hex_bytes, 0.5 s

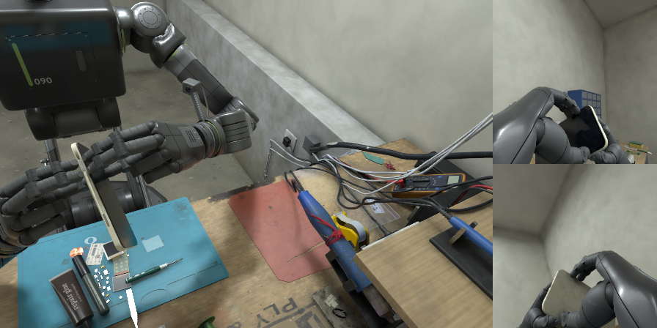R -190 308 297, 86 -31 41, 2 -78 -63, 56, tips 14 12 125, 23 81 125, 6 85 125, -10 43 56, -22 41 51. L -160 298 312, -84 31 -45, -5 78 62, 54, tips 13 -13 125, 24 -81 126, 7 -84 126, -10 -43 56, -22 -41 51. Camera 568, 7 66 75, 99 -11 0

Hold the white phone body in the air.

8007FF7AD80080080090080080080080080080080080080080080080080080080080380778C800800800971800800800800800800800800800800800800800800800
